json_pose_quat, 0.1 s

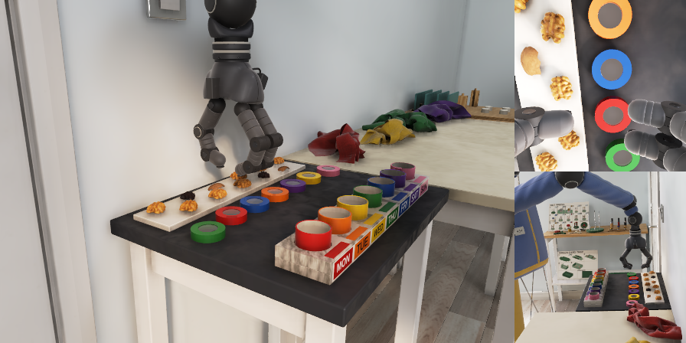R 722 192 78, -1 0 -100, -96 -27 1, 46, tips 0 -35 159, 15 34 160, -15 33 160. Camera 122 525 274, 81 -51 -28, -53 -85 1
{"arm": {"position": [0.722, 0.192, 0.078], "rotation": [0.004, 0.797, -0.604, -0.002], "gripper": 0.046, "thumb": [0.000, -0.035, 0.159], "index": [0.015, 0.034, 0.160], "middle": [-0.015, 0.033, 0.160]}}

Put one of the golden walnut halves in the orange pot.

{"arm": {"position": [0.737, 0.234, 0.069], "rotation": [-0.001, 0.790, -0.613, -0.001], "index": [0.015, 0.033, 0.160]}}
